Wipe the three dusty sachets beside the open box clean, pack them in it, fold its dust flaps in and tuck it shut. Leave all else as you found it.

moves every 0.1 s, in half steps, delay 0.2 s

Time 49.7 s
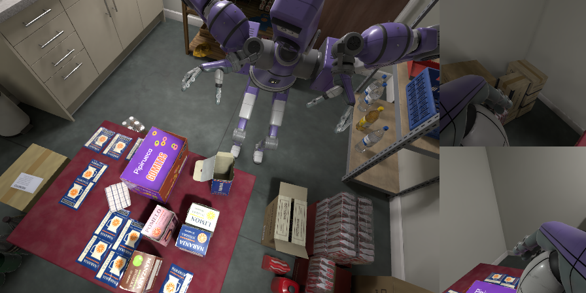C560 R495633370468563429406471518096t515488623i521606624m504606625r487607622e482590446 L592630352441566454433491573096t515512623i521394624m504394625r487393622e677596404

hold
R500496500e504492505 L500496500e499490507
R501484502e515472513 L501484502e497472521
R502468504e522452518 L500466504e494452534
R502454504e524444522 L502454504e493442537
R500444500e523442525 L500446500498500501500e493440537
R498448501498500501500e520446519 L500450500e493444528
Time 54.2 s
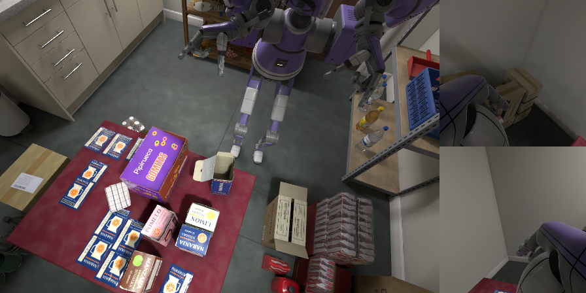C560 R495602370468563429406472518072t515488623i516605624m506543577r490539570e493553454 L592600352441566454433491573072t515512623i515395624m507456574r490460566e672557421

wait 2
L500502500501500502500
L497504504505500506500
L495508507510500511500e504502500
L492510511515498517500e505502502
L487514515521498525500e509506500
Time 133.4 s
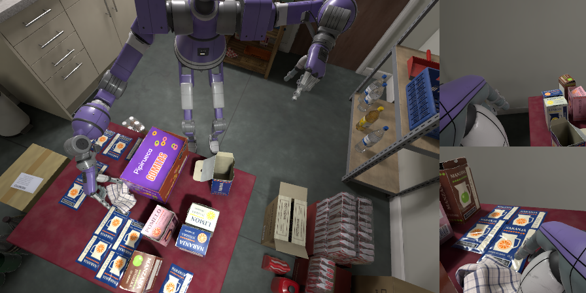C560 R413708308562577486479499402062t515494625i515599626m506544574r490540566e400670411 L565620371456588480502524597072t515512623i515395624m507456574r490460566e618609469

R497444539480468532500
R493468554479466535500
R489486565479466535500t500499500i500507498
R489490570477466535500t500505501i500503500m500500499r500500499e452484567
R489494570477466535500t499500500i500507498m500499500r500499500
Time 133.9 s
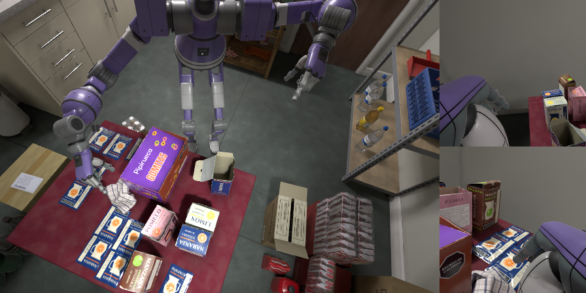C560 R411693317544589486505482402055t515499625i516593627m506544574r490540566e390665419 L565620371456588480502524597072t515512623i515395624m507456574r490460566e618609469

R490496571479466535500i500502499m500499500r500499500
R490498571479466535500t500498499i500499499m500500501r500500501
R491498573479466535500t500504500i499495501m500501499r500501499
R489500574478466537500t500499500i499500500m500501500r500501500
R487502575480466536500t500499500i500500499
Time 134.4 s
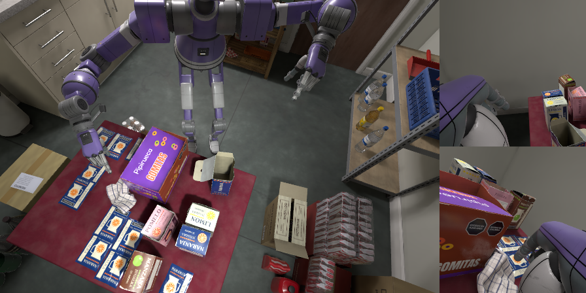C560 R407692335518595476541470414056t515499625i516596626m506543574r490540566e379661438 L565620371456588480502524597072t515512623i515395624m507456574r490460566e618609469

R487504575480466536500i500500499
R485504576480466536500
R485504576477466535500
R486506573479466535500
R485510576480466536500
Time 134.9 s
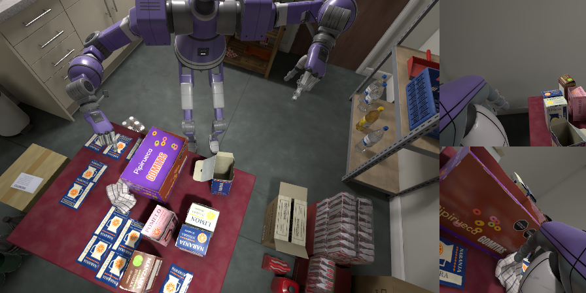C560 R404691354497591460574475437056t515499625i515595625m506544574r490541566e377659458 L565620371456587480502524597072t515512623i515395624m507456574r490460566e618609469

R485516576480468536500
R486534567480472532500
R487548555484476527500
R492534530492486515500
R497516512
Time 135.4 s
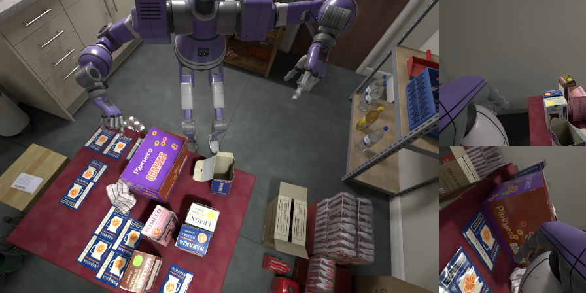C560 R400696372484579440593492465056t515499625i515595625m506544574r490541566e384662478 L565620371456588480502524597072t515512623i515395624m507456574r490460566e618609469

hold
hold
hold
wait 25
R522518485497500493500t500498500i500502500
R542538471495500485500
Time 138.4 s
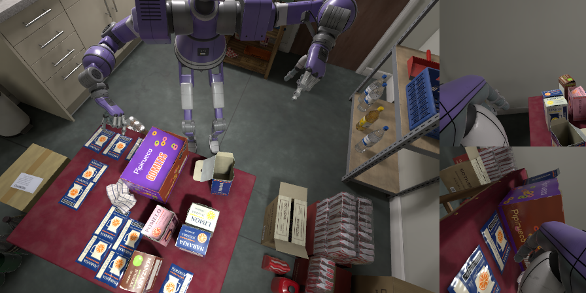C560 R400699375483577438595495469056t515499625i515595625m506544574r490541566e387663482 L565620371456588480502524597072t515512623i515395624m507456574r490460566e618609469

R545546469494502483500
R535542476495502485500
R522538485497500490500
R508532494
R502520499499500498500
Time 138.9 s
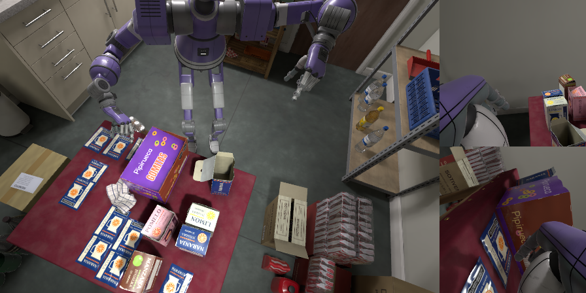C560 R408708369491576435593484468059t515497624i515597625m506544574r490541566e391670478 L565620371456588480502524597072t515512623i515395624m507456574r490460566e618609469

hold
R504502500
R507502497
R511502495t502500500
R511500495t503501500
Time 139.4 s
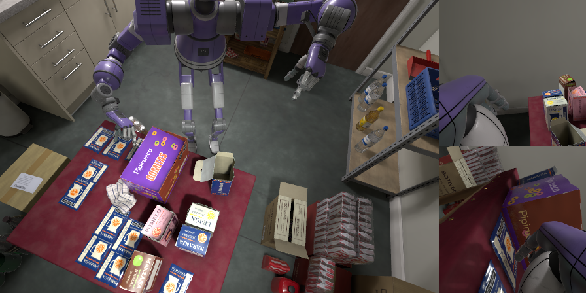C560 R409712368493575435593482469059t513496624i515597625m506544574r490541566e392673478 L565620371456588480502524597072t515512623i515395624m507456574r490460566e618609469

hold
R502498499t503503501
R499484503501500502500t503504501
R493470508503500505500t503504501
R476462520505500515500
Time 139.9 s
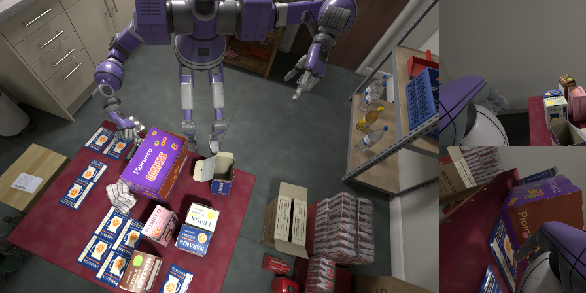C560 R411712367493575435593482469062t514494624i515597625m506544574r490541566e392673477 L565620371456588480502524597072t515512623i515395624m507456574r490460566e618609469

R463466529507500523500t499500500
R471478523504500518500t499499500
hold
hold
R500500500
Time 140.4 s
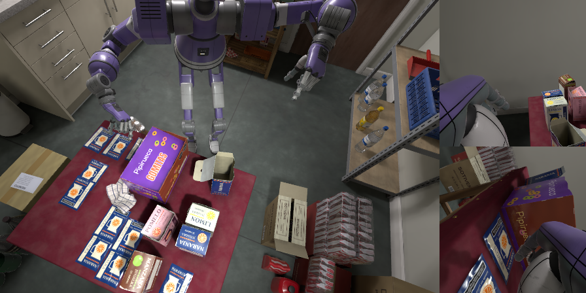C560 R405704372483576438595495468059t516497624i515597625m506544574r490541566e388666481 L565620371456588480502524597072t515512623i515395624m507456574r490460566e618609469

hold
hold
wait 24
R512512483497498490500
R525524468495498480500
R525530468493500481500
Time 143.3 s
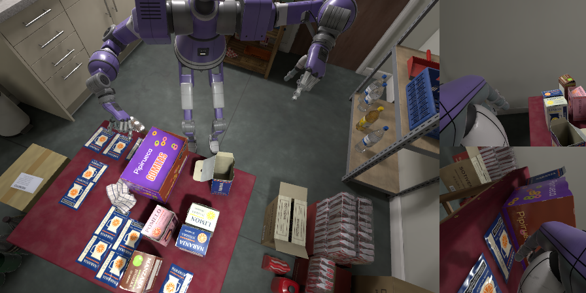C560 R405704372483576437595495468059t516496625i515597625m506544574r490541566e388666481 L565620371456588480502524597072t515512623i515395624m507456574r490460566e618609469

R519528480496500487500
R511526490
R503524496499500498500
R500516500
hold
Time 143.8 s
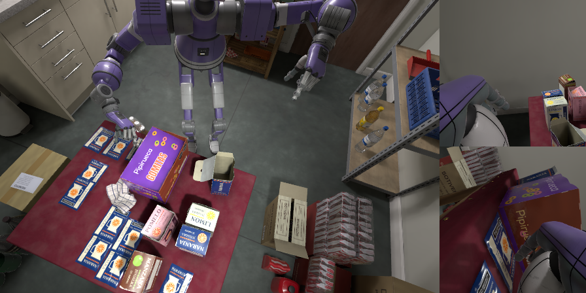C560 R410712366493575435593482469059t515496625i515597625m506544574r490541566e391672476 L565620371456588480502524597072t515512623i515395624m507456574r490460566e618609469

R504506498
R506504495
R508504494t503500500
R509504496t504502500
R507504497
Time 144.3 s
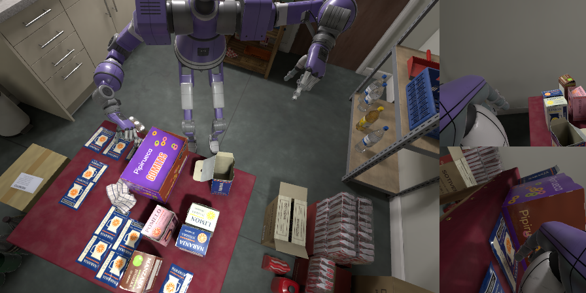C560 R411713366492575435593483469062t513494624i515597625m506544574r490541566e391673476 L565620371456588480502524597072t515512623i515395624m507456574r490460566e618609469

R504500498t505505501
R497486504501498502500t505506502
R487470511503498505500t505506502
R467462523504500513500
R452466534508500521500t499500500
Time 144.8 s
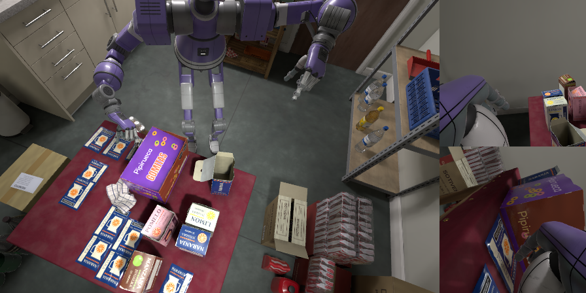C560 R411711366491576435594484469059t516496624i515597625m506544574r490541566e391672475 L565620371456588480502524597072t515512623i515395624m507456574r490460566e618609469

R464480526506500517500t497498499
R485492510
hold
hold
hold
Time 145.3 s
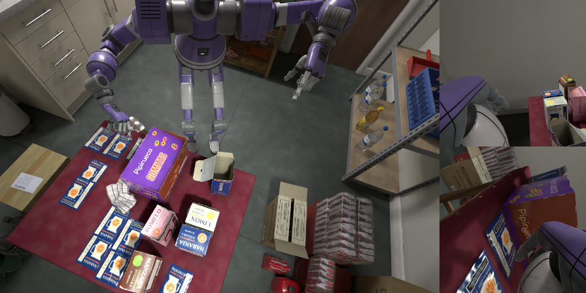C560 R404705372483577438595496469059t515497624i515597625m506544574r490541566e387665480 L565620371456588480502524597072t515512623i515395624m507456574r490460566e618609469

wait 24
R521516483496500487500
R540532468492500475500
R534540473494502478500
R514534489496502491500
R504520498498500496500
hold
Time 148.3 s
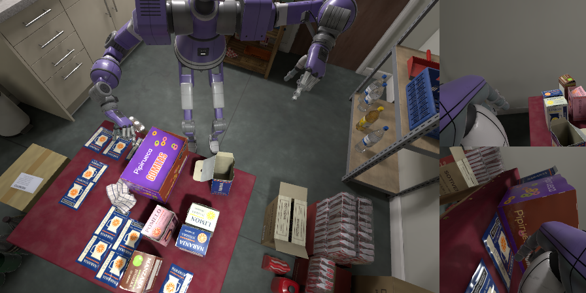C560 R410710367492576435593483469059t515497624i515597625m506544574r490541566e390671476 L565620371456588480502524597072t515512623i515395624m507456574r490460566e618609469

R505504497
R513504494t502500501
R516504492t503501501
R514502493t504503501
R511502495t505507502
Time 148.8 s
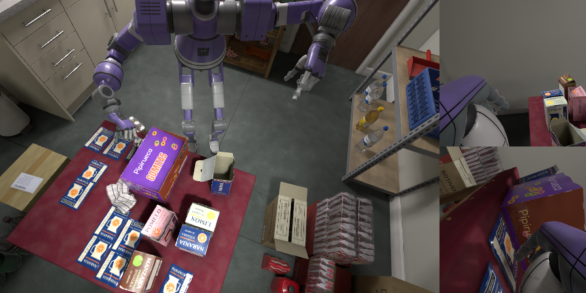C560 R411713366492575435593482468062t512493623i515597625m506544574r490541566e391672476 L565620371456588480502524597072t515512623i515395624m507456574r490460566e618609469

Rt505508502
Rt506509502
Rt506510502
Rt506510502
Rt506510502
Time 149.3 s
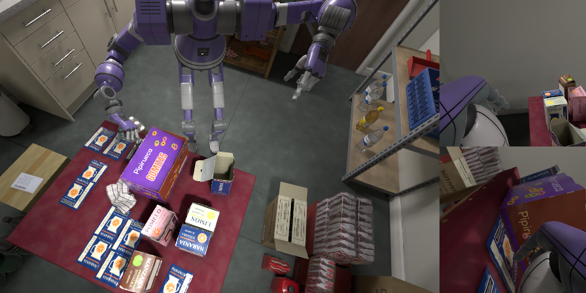C560 R413712365492575435593482469064t513492623i515597625m506544574r490541566e391673475 L565620371456588480502524597072t515512623i515395624m507456574r490460566e618609469

Rt507510502
hold
hold
Rt507509501
hold
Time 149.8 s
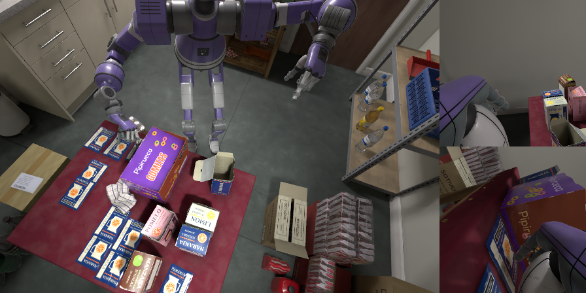C560 R413712365492575435593482469060t514496624i515597625m506544574r490541566e391673475 L565620371456588480502524597072t515512623i515395624m507456574r490460566e618609469

Rt508508501
hold
hold
Rt508506501
Rt508505501
hold
hold
Rt508505501
Rt508504501
hold
Rt509504501
hold
Rt509504501
Rt509503501
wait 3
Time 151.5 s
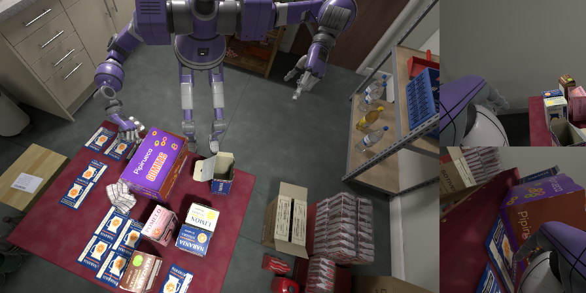C560 R413712365492575434593483469058t515497625i515597625m506544574r490541566e391672475 L565620371456588480502524597072t515512623i515395624m507456574r490460566e618609469

hold
R499504503t507502500i500499500
R493490508501500502500t502501500i500497500
R481474516503500505500t500507501i500491501m500500499r500500499
R469464524505500515500t499513501i501485501m500500497r500500497
R465466528508500521500t498499499i500502500m500499500r500499500
R475478521505500515500m500500501
Rm500500502r500500502
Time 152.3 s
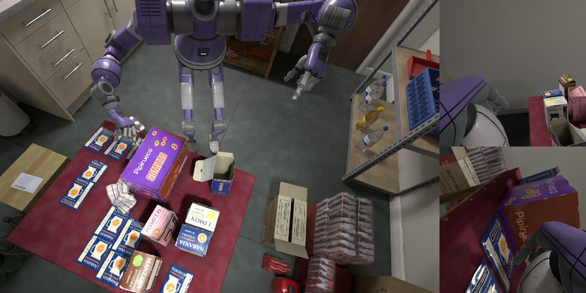C560 R409708368488576436594488469048t516504626i515588626m506544573r490541565e388669477 L565620371456588480502524597072t515512623i515395624m507456574r490460566e618609469

hold
hold
hold
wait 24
R501524502500504500500t500499500i500501500
R501548502500508500500
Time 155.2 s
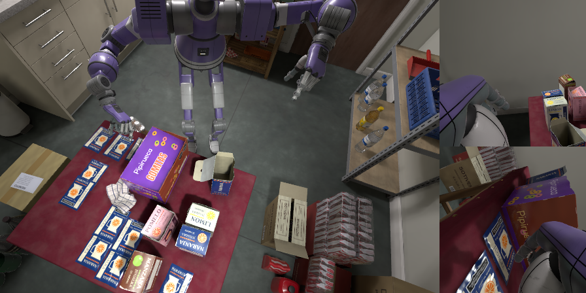C560 R406705371483576438595495469056t515499624i515595626m506544574r490540566e386665479 L565620371456588480502524597072t515512623i515395624m507456574r490460566e618609469

R501550502
R501538502
R500526500
R500518500
R498520501t504500501
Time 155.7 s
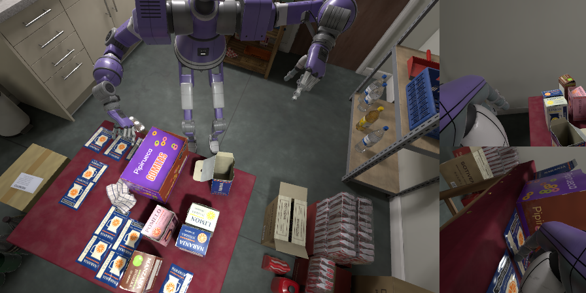C560 R406714371481576438594495465058t512497624i515596626m506544574r490540566e389668480 L565620371456588480502524597072t515512623i515395624m507456574r490460566e618609469

R498522501502500499500t506505501i501498500
R497520499t507507501i501495500
Rt508506501
Rt508507501i502493501
R499518498i502492501
Rt508507501
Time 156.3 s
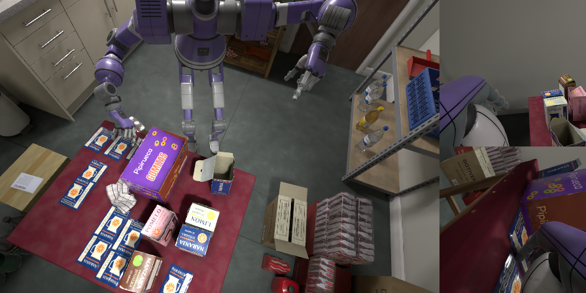C560 R406716371479575438594496465058t507497623i513597624m506544574r490540566e390669480 L566620371456588479502524597072t515512623i515395624m507456574r490460566e618609469

hold
Rt509507501i503491501
hold
Rt509502501
Ri503491501
Ri503490501
hold
hold
Ri503490501
hold
hold
Ri503490502
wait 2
Ri503492501
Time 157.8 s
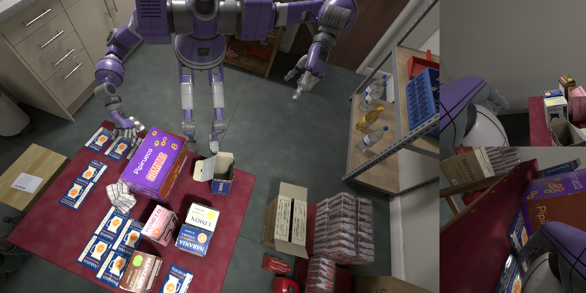C560 R406716371480575437594496465056t506498623i512593624m506544574r490540566e390669480 L566620371456587479502524597072t515512623i515395624m507456574r490460566e618609469

Ri503493501
hold
Rt509510502i503490501
Rt509526501i504474500m500500497r500500497
Rt510542497i506460495
Rt510545495i507456493m500500497r500500497
Rt510540493i507458491m500500497r500500497
Rt509534488i507458485m500500497r500500497
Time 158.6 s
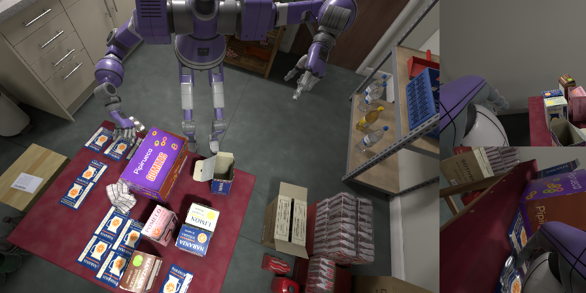C560 R406715371480575437594495465034t507514624i513583625m506544572r490540564e390669480 L566620371456588479502524597072t515512623i515395624m507456574r490460566e618609469

Rt508527489i507459484m500500497r500500497
Ri507462485m500500497r500500497
Rt505517493m500500497
Rt505518492i506469486m500500497r500501497
Rt505520491i506467485m500500497
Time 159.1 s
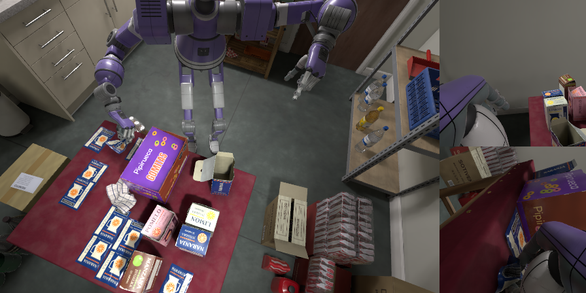C560 R407715370481575436594494465000t513542619i516563623m506544567r490541559e390669479 L566620371456587479502524597072t515512623i515395624m507456574r490460566e618609469

Rm500501498
Rt506521490i507466484m500501498r500501499
Rt506522489i507465483
Rr499501499
Rt505523489i507465482
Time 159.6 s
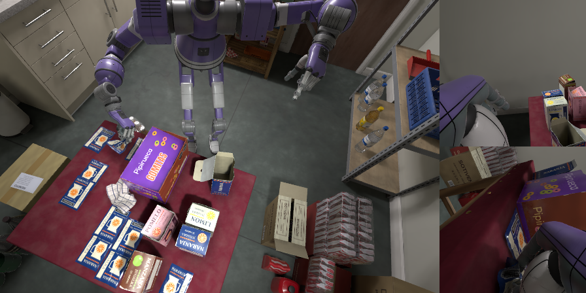C560 R407715371481575436594494465000t513542620i516561624m506545563r490542556e390669480 L566620371456587479502524597072t515512623i515395624m507456574r490460566e618609469

hold
Ri508464482r500501500
Rt506524488
hold
Ri508463481
hold
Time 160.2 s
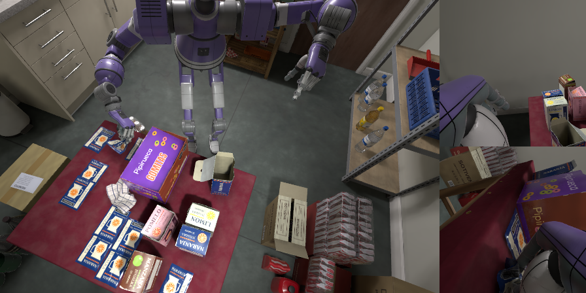C560 R407715371481575436594494465000t513542620i515561625m506545562r489543556e390669480 L566620371456587479502524597072t515512623i515395624m507456574r490460566e618609469

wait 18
R493514503 L498514481492518493500
R493504503t505519491i506468485 L497528466483536488500
R492492502t505516494i506471488 L500534458480544485500
R495478503t505514495i505474490 L502534459477546484500
R498448501t504512496i504479492 L503534461476546483500
R500422500504502498500t502507498i502487496m500501500r500500499e485480501 L503536461477544484500
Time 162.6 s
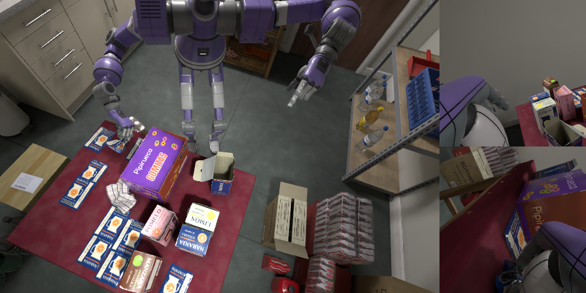C560 R406714371481576438594495465000t514539622i516559625m506545562r489543556e389668480 L565625365458589480528533590072t515512623i515395624m507456574r490460566e617605466

R499398498506508490500t501505499i501491497 L503536461479544484500
R498382496510512484500t501506498i499489496 L502536462479546484500
R499376498514514478500t502509498i501488496 L500534462477546484500e491512431
R499372498516518477500t502511496i502487495r500500501 L501532464478542486500e491522435
R500372496517518474500t502513496i502486495 L500522478487526491500e493516459
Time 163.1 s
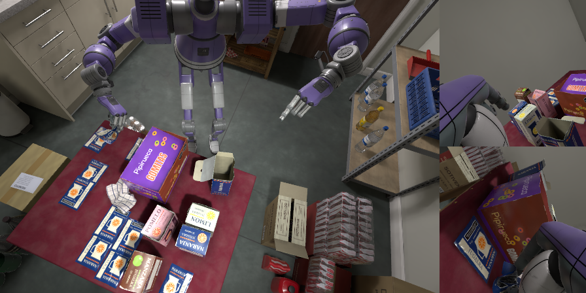C560 R406689371483581444591490459000t515536623i517557625m506545562r489543555e384663479 L566634355463590479566541563072t515512623i515395624m507456574r490460566e615600452

R505370493517520474500t502515495i502484494 L500510491
R517370490519522471500t502515495
R534380484520524468500
R559396471522526463500t502516495
R580420464524528462500i503484494
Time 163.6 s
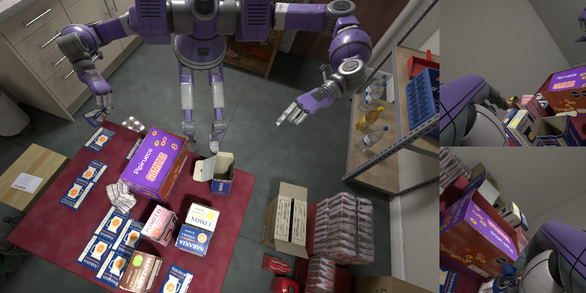C560 R408656370495591459577478441000t514535624i516555625m506545562r489544556e375652467 L566637351464591477577542548072t515512623i515395624m507456574r490460566e614603443

R600446459524528462500 L500500500
R610468456520526464500
R616486455519524466500t502517494
R620496454519524466500i502483493
R620502454519524466500
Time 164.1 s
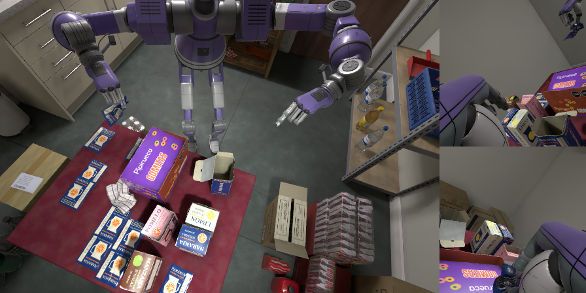C560 R433640361518596477552471420000t514535624i517555625m506545562r489544556e367631446 L566637351464591477577542548072t515512623i515395624m507456574r490460566e614603443

R619504452518524467500e535400406
R615504454518522469500e549412403
R618504454518522467500e561430400
R620502454518524467500
R616504455518524467500
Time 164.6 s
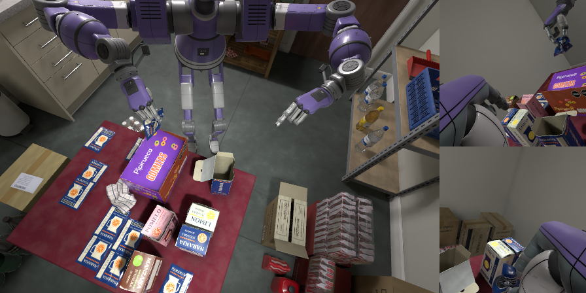C560 R465640349540591488526476407000t514535624i516555625m506545562r489544556e374605422 L566637351464591477577542548072t515512623i515395624m507456574r490460566e614603443

R616504455518524467500
R616506455518522469500
R618512454518524469500e590516415
R612522455518524469500
R589552464516520473500
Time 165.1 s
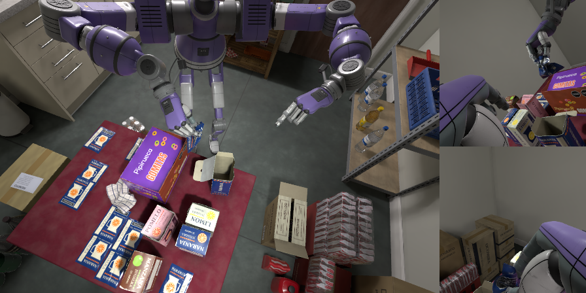C560 R497640337562578492501489401000t514535624i516555625m506545562r489544556e395594397 L566637351464591477577542548072t515512623i515395624m507456574r490460566e614603443

R559574476510514480500
R527556487504508489500
R506524495500504496500
hold
Rt502512496i502489496
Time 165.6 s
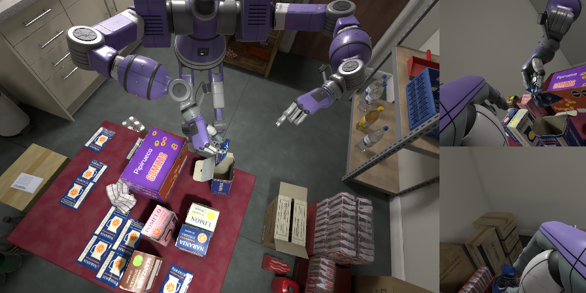C560 R514652330574567491487500401000t514535624i516555625m506545562r489544556e412605383 L566637350464591477577542549072t515512623i515395624m507456574r490460566e614603443

Rt502508498i501493498
hold
R499500498m500499501
R498500496
hold
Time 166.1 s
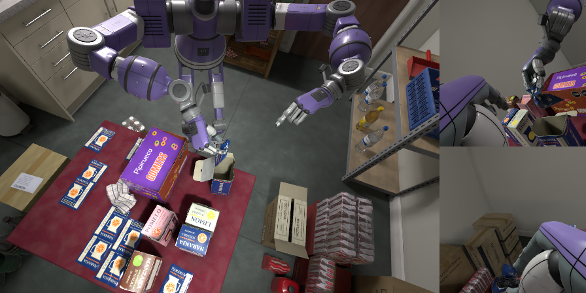C560 R514652330574567490487500401001t514534624i516556626m506545562r489544556e412606382 L566637350464591477577542548072t515512623i515395624m507456574r490460566e614603443

Rr500499501
hold
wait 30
R506516495492500488500
R513530489484498476500
R515540486482498471500t502510498i502491497
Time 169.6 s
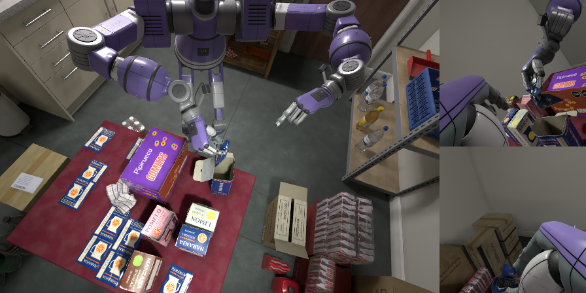C560 R514652330574566490487499401001t514534624i516556626m506544563r490543557e412606382 L566637351464591477577542548072t515512623i515395624m507456574r490460566e614603443

R515538484483498473500t502512497i502489496r500500499
R513546489485500478500t502513496i502487495e504580503
R510548493490500485500t502515495i502485494r500501499e511546499
R510550497496500491500t502513496i502487496m500501499e515520495
R506550499t502510497i502490497e519510493
